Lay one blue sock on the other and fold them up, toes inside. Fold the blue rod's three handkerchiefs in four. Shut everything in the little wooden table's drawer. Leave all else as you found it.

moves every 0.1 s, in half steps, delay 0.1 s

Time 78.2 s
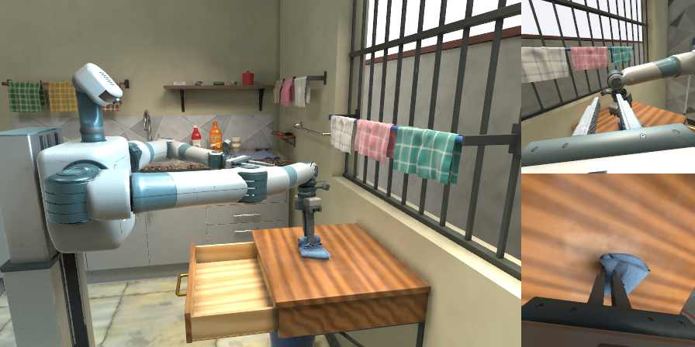C513 R545630530505599485531484406012e492557471 L511567569586504449449500414039e384559652

R497410469515502504500
R491398468515500504500
R483392465515500506500
R475402466515500506500
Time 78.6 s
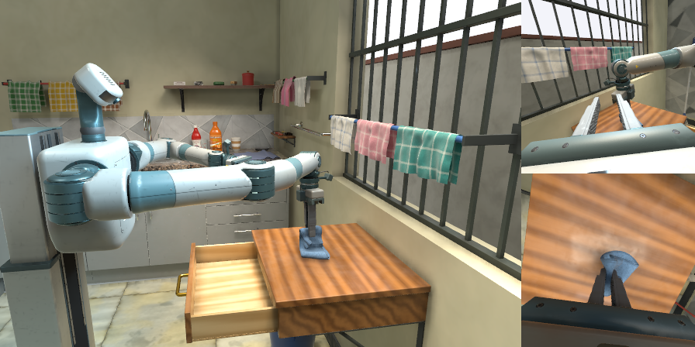C513 R545618526503600492531492405012e497550459 L511567568586504449449500414039e384559652

R467420464513500506500
R457446465
R447464465506502503500
R433478463
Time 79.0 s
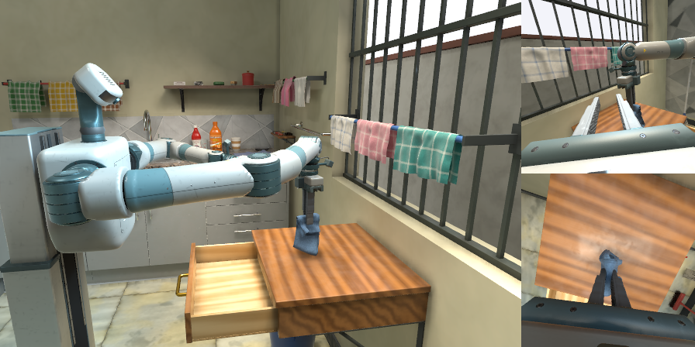C513 R542606522501600499531498405012e500544447 L511567569586504449449500414039e384559652

R419486463
R405488461
R395490459
R389492458
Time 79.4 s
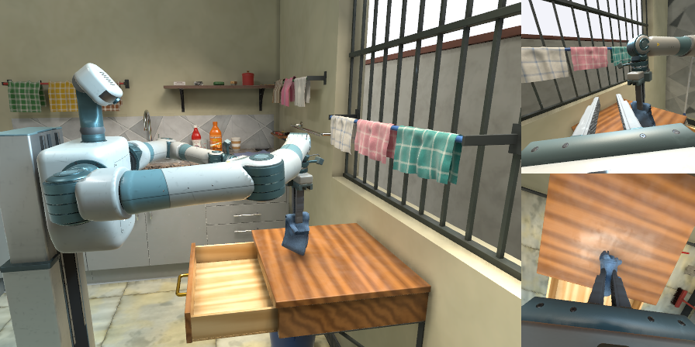C513 R530602516501600500530500405012e501543436 L511567569586504449449500414039e384559652

R387494460500502502500
R389496462
R391496462
R396500463
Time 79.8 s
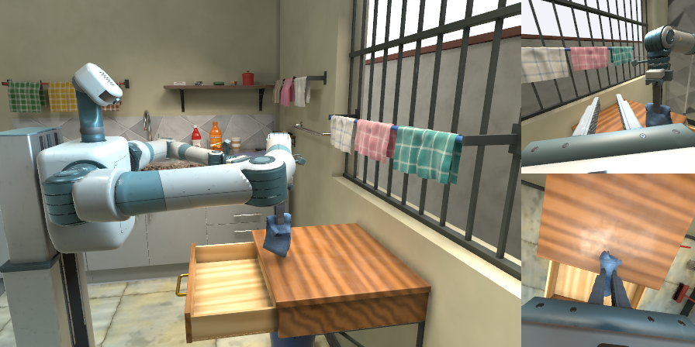C513 R516602511501600500530500404012e501543426 L511567569586504449449500414039e384559652

R400502464
R402508464
R404512465
R404518465
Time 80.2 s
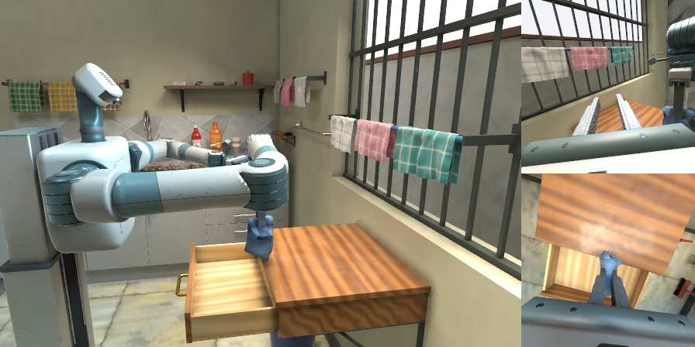C513 R499602505501600500529500404012e501543421 L511567569586504449449500414039e384559652

R406522465
R406526467
R406530467
R406534467
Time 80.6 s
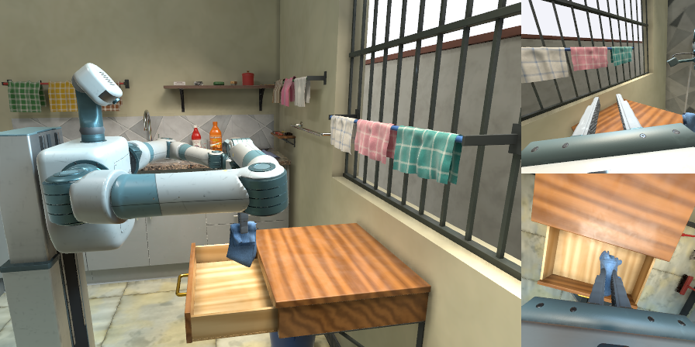C513 R484605500501600500529500404012e501545418 L511567569586504449449500414039e384559652

R408538467
R414538470e502524500
R423536474e502520502
R439528478
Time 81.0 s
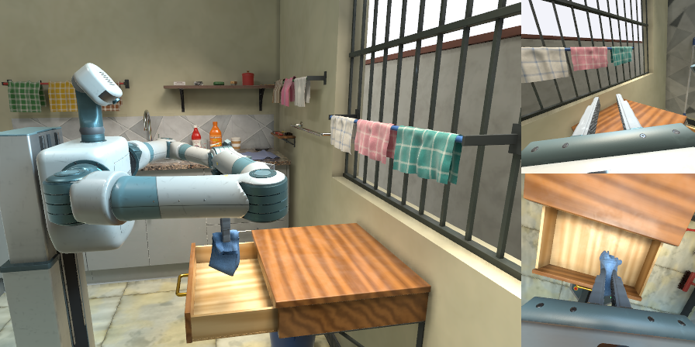C513 R471611496501600500529500404012e501549417 L511567569586504449449500414039e384559652

R456520485
hold
hold
hold
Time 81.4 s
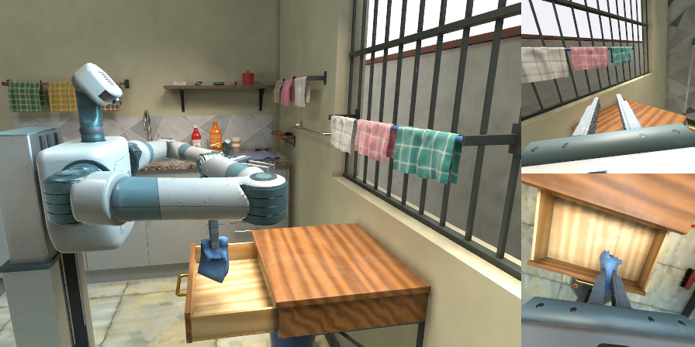C513 R463615493500600500529500404012e501550418 L511567569586504449449500414039e384559652

R496500497
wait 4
R500500500
hold
hold
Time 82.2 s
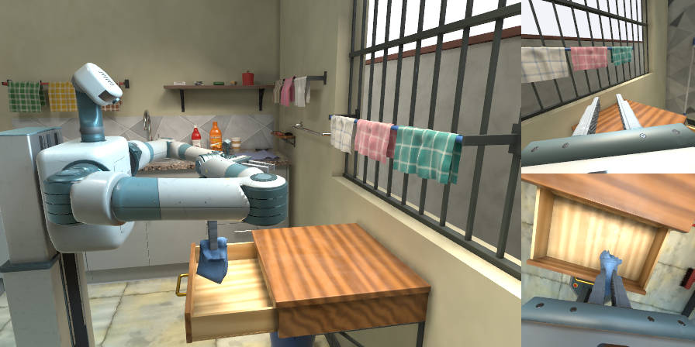C513 R462615493500600500529500404012e501551418 L511567569586504449449500414039e384559652

hold
R498498498
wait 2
R499502494
R500506488498500498500
R501516478496500497500
R501526468492500497500
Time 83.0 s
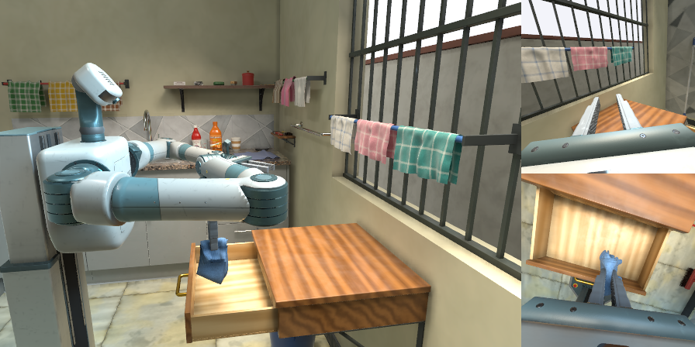C513 R463616493500600500529500404012e501551418 L511567569586504449449500414039e384559652

R502534462490500496500
R503542458488500496500
R502546462486500496500
R501548468485500496500
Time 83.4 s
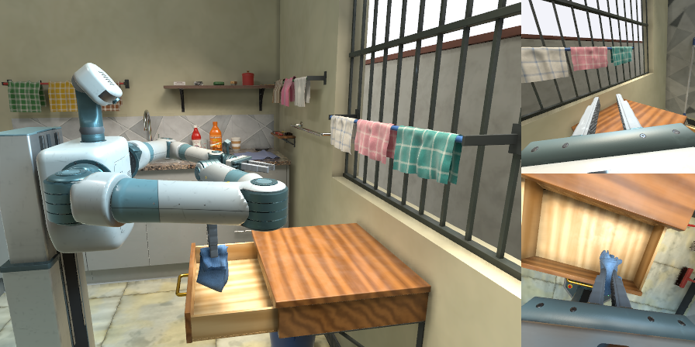C513 R463620488502600495529495405012e501553417 L511567569586504449449500414039e384559652

R499548480485500496500
R498548489483500493500
R496546497483500493500
R493548503481500493500
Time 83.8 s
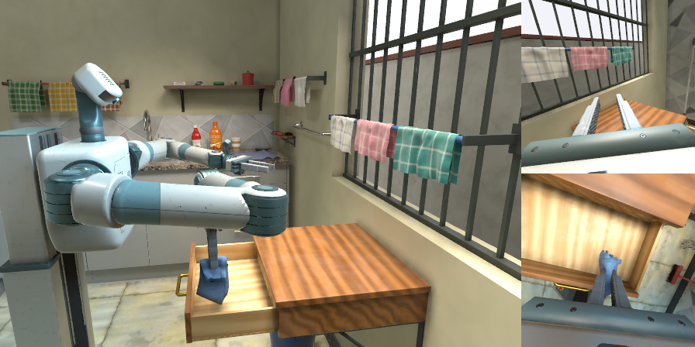C513 R463628484504599487529487405012e501557419 L511567569586504449449500414039e384559652

R493548507481500493500e499520569
R494548511481500493500e498502579
R493546517481502493500e496488587
R493544521483502495500e495490582
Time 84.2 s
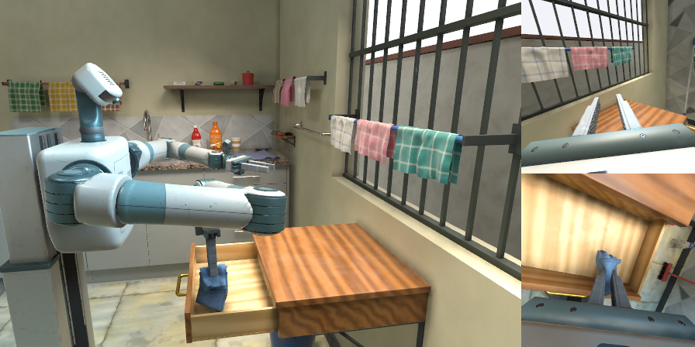C513 R463636485507597477528476407012e501561429 L511567569586504449449500414039e384559652

R489544529483502495500e490508586
R488544535485502496500
R487542541485502494500
R487542543485502494500
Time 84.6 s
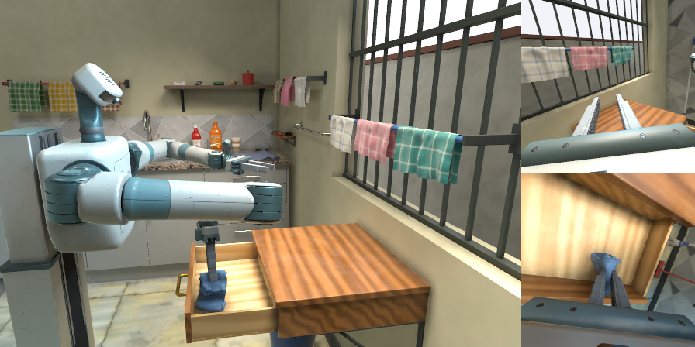C513 R461643490509594468527466410012e500560442 L511567569586504449449500414039e384559652

R489540543487502494500
R487540544486502496500e477514583
R489540543488502496500e474500585
R489538543488502496500e473500583
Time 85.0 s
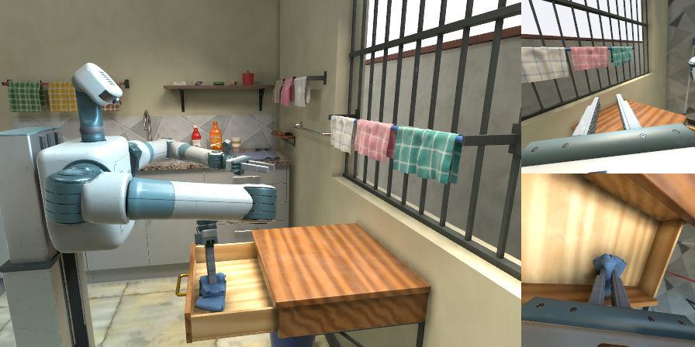C513 R460648496511591461525459412012e497565455 L511567569586504449449500414039e384559652

R490536539e475506567
R491534533e478520549
R492526523e485518530
R494520515
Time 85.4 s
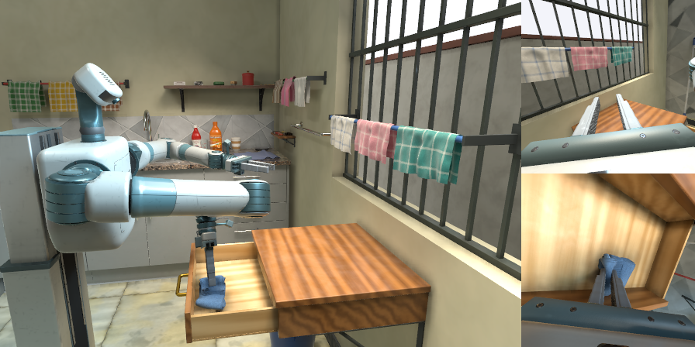C513 R458655503512589455523454414012e493566466 L511567569586504449449500414039e384559652

hold
hold
hold
R498500500
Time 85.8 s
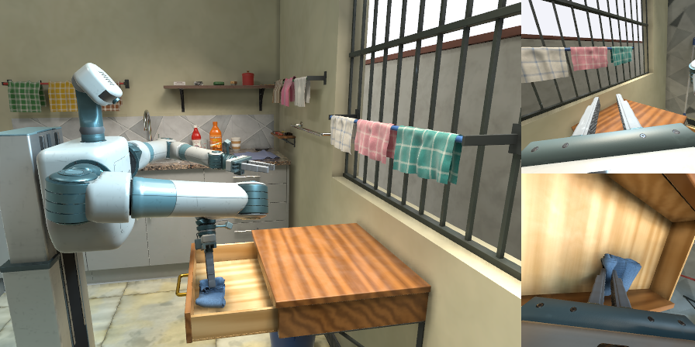C513 R458658505512589455523454414012e492567468 L511567569586504449449500414039e384559652

hold
hold
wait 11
R499496504500502500511
R499494508500502500521
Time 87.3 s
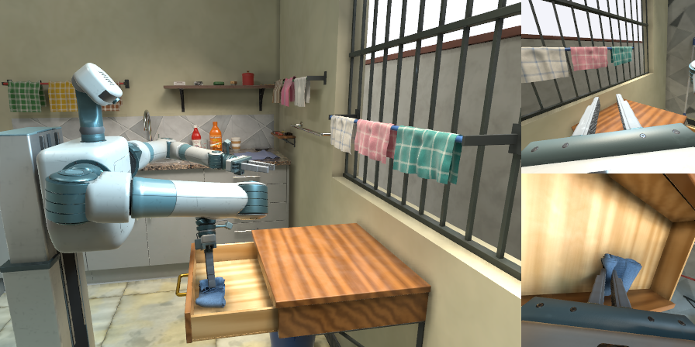C513 R458658505512589456523454414014e492568468 L511567569586504449449500414039e384559652

R498492514502502500500
R496490514504500501509
R496488515506500501500
R496486514508500501500
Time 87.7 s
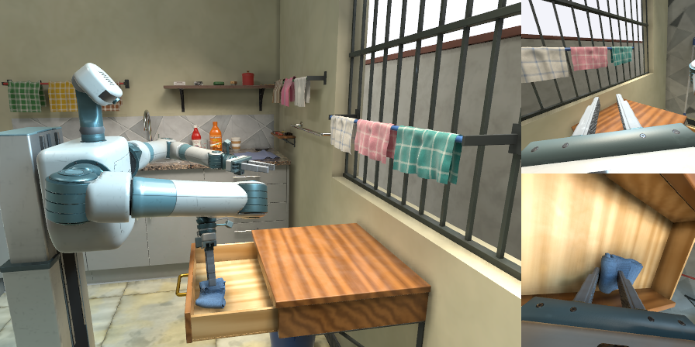C513 R458657507512589456523455414042e492567469 L511567569586504449449500414039e384559652

R497482516508500503500
R497474516510500504504
R499454518514500504500
R501430516519500505500
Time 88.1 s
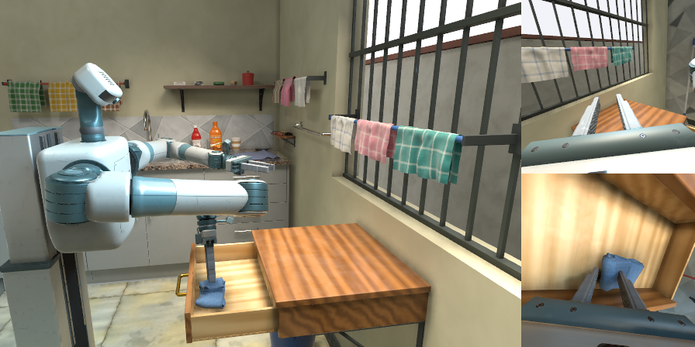C513 R457655509511591459523458412046e492566469 L511567569586504449449500414039e384559652

R511406510527502506500
R520390499533504509497
R535382485535504510500
R546382477535502510493
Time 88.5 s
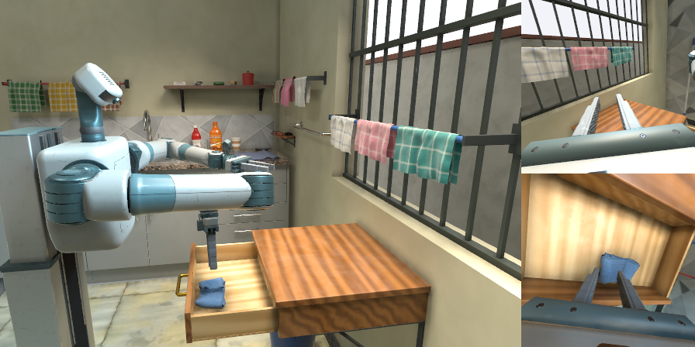C513 R459641512507596473524472407043e496558461 L511567569586504449449500414039e384559652

R556388468531502507500
R565396462527502506495
R567410458525500506500
R568424456521500505500
